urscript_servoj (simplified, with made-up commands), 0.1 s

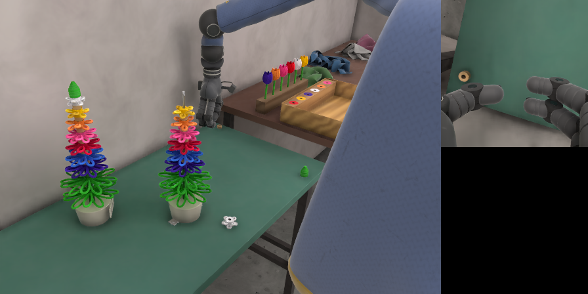R joints 104 29 -125 84 -64 15 24, 878 -235 61, -1 0 -100, -50 86 0, 26, tips 0 -25 159, 15 24 160, -15 23 160. Torso joints 591. Camera -119 553 674, 67 -56 -49, -63 -78 3
servoj([1.8126, 0.5009, -2.1812, 1.4604, -1.1111, 0.2647, 0.4261])
rq_move(211)
set_thumb([0.000, -0.025, 0.159])
set_index([0.015, 0.024, 0.160])
set_middle([-0.015, 0.023, 0.160])
set_torso([0.591])

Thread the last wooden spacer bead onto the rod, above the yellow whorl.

rq_move(193)
set_thumb([0.000, -0.033, 0.160])
set_index([0.015, 0.032, 0.160])
set_middle([-0.015, 0.032, 0.160])
